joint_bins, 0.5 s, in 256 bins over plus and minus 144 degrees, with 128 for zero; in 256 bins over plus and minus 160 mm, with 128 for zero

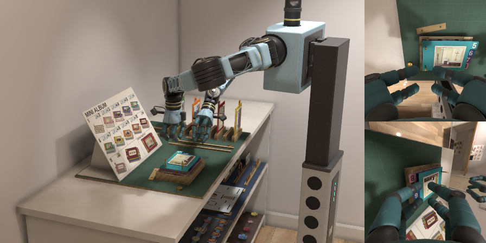R joints 73 16 -117 86 -47 17 108, 379 130 940, -11 77 -63, -9 62 78, 8, tips 19 -12 131, 19 12 131, -19 13 131, -19 -12 131. L joints 75 79 -98 119 -104 72 -39, 379 331 989, 0 0 -100, 15 -99 0, 21, tips 19 19 109, 19 -18 108, -19 -18 109, -19 19 109. Torso joints 849. Base. Camera -546 1863 1669, 48 -82 -32, -87 -50 0

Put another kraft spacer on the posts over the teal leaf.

136 129 127 131 127 135 128 29 128 126 128 128 129 128 128 130 128 128 126 128 128 117 126 122 127 127 136 58 128 129 128 128 126 128 128 126 128 128 129 128 128 128 128 128
